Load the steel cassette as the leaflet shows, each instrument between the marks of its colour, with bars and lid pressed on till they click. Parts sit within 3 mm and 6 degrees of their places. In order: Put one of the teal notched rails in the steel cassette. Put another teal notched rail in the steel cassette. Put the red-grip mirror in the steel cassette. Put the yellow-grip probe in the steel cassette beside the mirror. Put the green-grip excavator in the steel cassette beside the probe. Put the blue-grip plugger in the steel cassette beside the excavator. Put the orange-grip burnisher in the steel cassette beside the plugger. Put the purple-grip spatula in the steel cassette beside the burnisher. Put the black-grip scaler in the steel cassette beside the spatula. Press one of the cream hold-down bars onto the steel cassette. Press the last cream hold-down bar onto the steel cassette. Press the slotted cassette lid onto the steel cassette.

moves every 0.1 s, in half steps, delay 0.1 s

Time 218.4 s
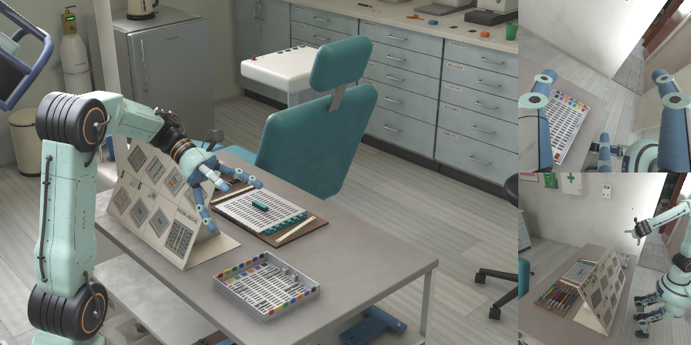C527 R478683585566546441430509429142t500418647i571541647m429541647e409619548

hold
R500496500
R500484500e500484500
R500468500e500468500
R502456501e498458499
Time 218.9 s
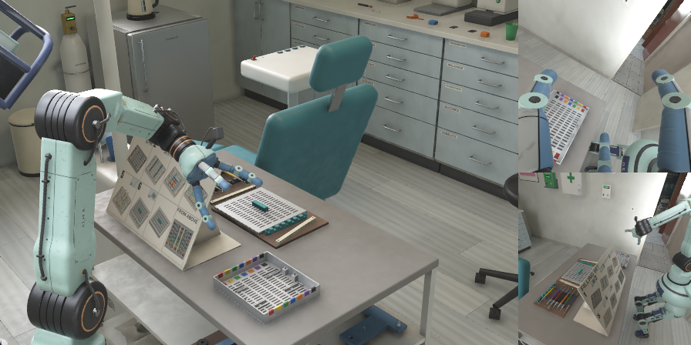C527 R478680584566546441430509429142t500418647i571541647m429541647e409618548

R502450501e497458497
R500448500e497458497
R500456500e498458499
R499460502e499458502
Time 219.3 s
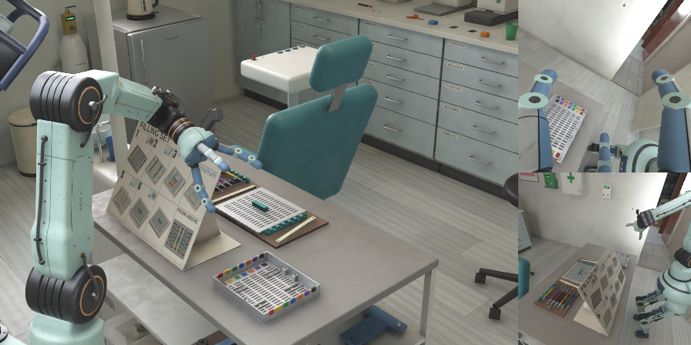C527 R478669584566546441430509429142t500418647i571541647m429541647e408609547

R501458503e499456502
R502458501501500498500e499456502
R500462500e499454502
R500464500e500454504
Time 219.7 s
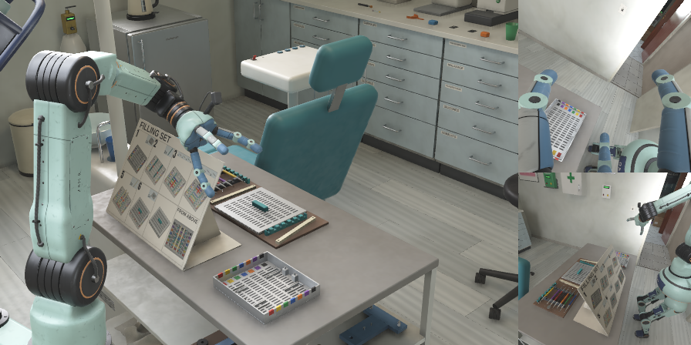C527 R478659585566546441430510429142t500418647i571541647m429541647e408599547

R500466500e502452505
R500482500499500502500e503458510
R500498500
hold
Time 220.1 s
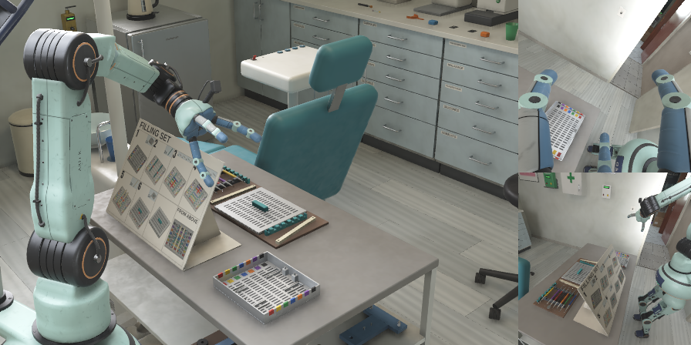C527 R478654585566546441430509429142t500418647i571541647m429541647e408589549

R496500494
hold
hold
R500500506504502500500t500508500i493496500m507496500
